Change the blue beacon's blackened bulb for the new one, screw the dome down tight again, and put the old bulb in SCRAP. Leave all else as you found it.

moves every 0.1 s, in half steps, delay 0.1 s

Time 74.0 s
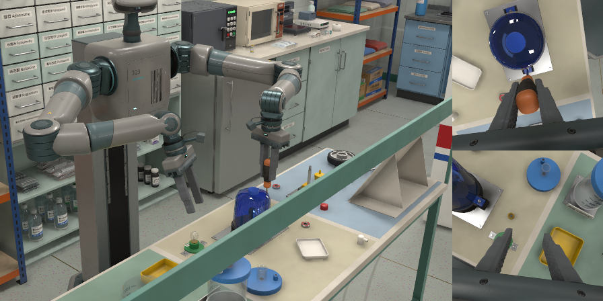C521 R482703646532594489469500405056e380644626 L539705707500600500423500563028e558638790

L498508502498340502500
L498508502498340502500
L498508502498338502500
L498508502498338502500
L498508502500338502500
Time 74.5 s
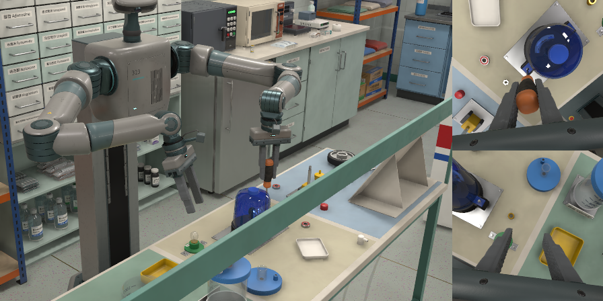C521 R482702646532594489469500405056e380644626 L539705707500600500407500463028e558640790

L498508502500340502500e498514496
L498508500500340502500e498512496
L498508502498340500500e498514498
L498508502498338500500e498516498
L498508502498338500500e498518500
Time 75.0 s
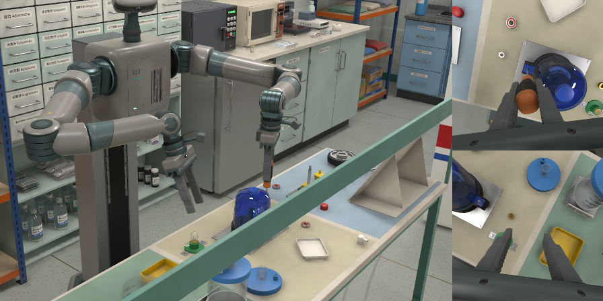C521 R482702646532594489469500405056e380644626 L539705707500600501487501401028e558641790

L498508502498346502500e500516504
L498508502498386502500e500512502
Le500510502
hold
hold
